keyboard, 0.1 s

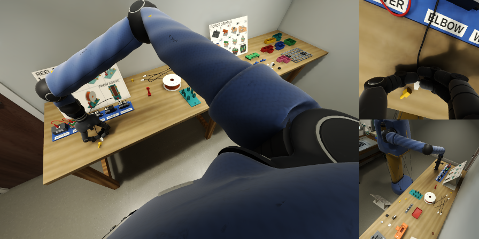R -464 707 372, 5 100 -5, 70 0 72, 0, tips 0 -13 158, 15 5 160, -15 11 160. Base. Camera 1560, 0 82 57, 100 0 0

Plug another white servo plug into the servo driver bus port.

> r5
